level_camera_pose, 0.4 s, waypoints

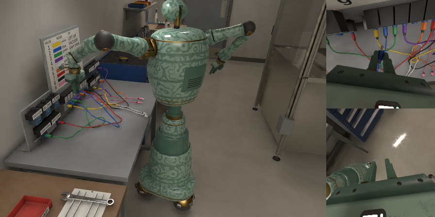R 438 674 1922, -30 87 39, 79 0 62, 26. L -488 625 1337, -5 100 3, 48 0 88, 16. Base. Camera 827, 2 47 88, 100 -5 0
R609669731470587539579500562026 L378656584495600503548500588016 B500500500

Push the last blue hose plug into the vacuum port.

L371656547477597507530501595000
